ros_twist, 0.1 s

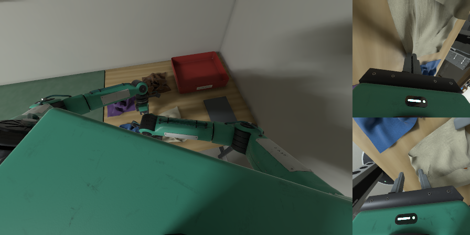R 308 200 59, 1 0 -100, 99 10 1, 38. L 421 304 28, -44 -25 -86, -75 -43 51, 2. Base. Head 18 62. Camera 116 23 779, 44 14 -88, 31 -95 0

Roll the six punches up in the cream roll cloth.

right_twist: {linear: {x: -0.004, y: 0.032, z: -0.014}, angular: {x: -0.01, y: 0.00, z: 0.61}}
right_gripper: {position: 0.041}
left_twist: {linear: {x: 0.000, y: 0.000, z: 0.000}, angular: {x: 0.00, y: 0.00, z: 0.00}}
left_gripper: {position: 0.004}
cmd_vel: {linear: {x: 0.000, y: 0.000}, angular: {z: 0.00}}
head: {pan: 0.00, tilt: 0.00}
